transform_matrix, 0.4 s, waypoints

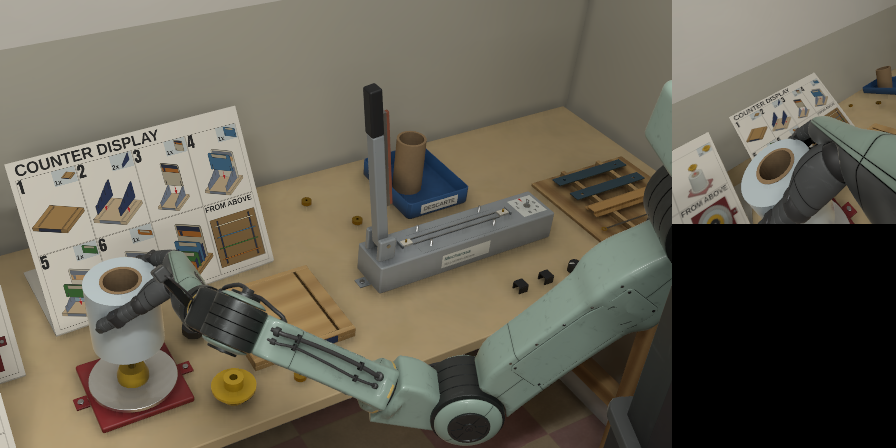R 292 725 196, 22 83 -51, 97 -26 0, 105, tips 19 -9 149, 27 116 150, 5 115 150, -17 113 146. Camera -740 520 1101, 80 -8 -60, -7 -100 4
matrix: 0.128 0.966 0.224 0.292 0.491 -0.258 0.832 0.725 0.862 0.004 -0.507 0.196; gripper: 0.105; thumb: 0.019 -0.009 0.149; index: 0.027 0.116 0.150; middle: 0.005 0.115 0.150; ring: -0.017 0.113 0.146

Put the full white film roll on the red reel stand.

matrix: 0.128 0.966 0.223 0.291 0.491 -0.258 0.832 0.724 0.862 0.003 -0.507 0.146; gripper: 0.090; thumb: 0.021 0.022 0.153; index: 0.027 0.103 0.152; middle: 0.005 0.096 0.149; ring: -0.016 0.109 0.146
